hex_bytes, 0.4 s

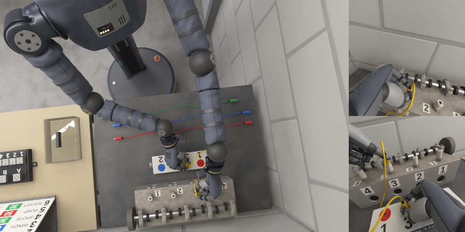R 54 991 -102, 66 70 -29, -40 0 -92, 1, tips 17 36 124, 17 59 126, 7 45 63, -10 43 56, -22 41 51. L 93 880 -204, -55 73 -41, -60 0 80, 1, tips 16 -35 123, 16 -58 126, 7 -45 63, -10 -43 56, -22 -41 51. Base. Camera 1056, 0 99 12, 100 0 0

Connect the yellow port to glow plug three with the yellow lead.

867812788800800800FFF8008008008008008008008008008008008008008008008917F6784800800800FFF800800800800800800800800800800800800800800800800800800
